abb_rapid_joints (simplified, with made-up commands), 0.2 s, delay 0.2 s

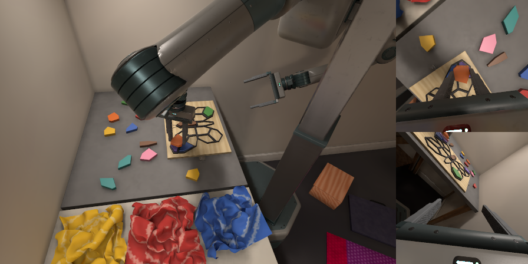R joints -46 23 -25 116 118 -1 13, 233 -85 57, 74 54 -41, 65 -39 66, 128. L joints 21 72 -73 124 43 -63 -7, 299 400 50, 0 0 -100, 92 39 0, 48. Torso joints 927. Base. Camera -126 853 691, 42 -59 -69, -78 -62 5
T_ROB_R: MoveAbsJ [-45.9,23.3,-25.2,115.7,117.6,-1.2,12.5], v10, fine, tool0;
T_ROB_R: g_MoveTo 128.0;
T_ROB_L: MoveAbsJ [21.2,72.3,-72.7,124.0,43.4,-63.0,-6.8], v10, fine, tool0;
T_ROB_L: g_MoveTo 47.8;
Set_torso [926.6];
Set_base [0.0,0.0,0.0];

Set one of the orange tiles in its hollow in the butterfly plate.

T_ROB_R: MoveAbsJ [-45.9,23.2,-25.2,115.6,117.6,-1.2,12.5], v10, fine, tool0;
T_ROB_L: MoveAbsJ [23.8,64.5,-72.8,122.8,42.1,-69.2,-8.2], v200, fine, tool0;
T_ROB_L: g_MoveTo 41.8;
Set_base [-0.1,-0.1,0.0];
